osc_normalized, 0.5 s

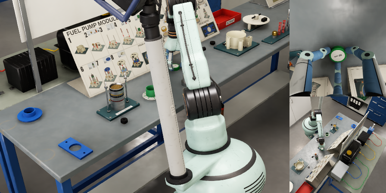R 389 -321 19, 1 0 -100, 64 77 1, 45, tips 0 -30 147, 27 15 147, -27 16 147. Base. Camera -821 972 910, 64 -57 -51, -69 -72 -5

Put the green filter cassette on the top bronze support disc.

[0.001, 0.000, 0.141, 0.000, 0.000, 0.000, 0.61, 0.000, 0.055, -0.014, -0.064, -0.035, -0.026, 0.062, -0.034, -0.025, 0.000, 0.000, 0.000]
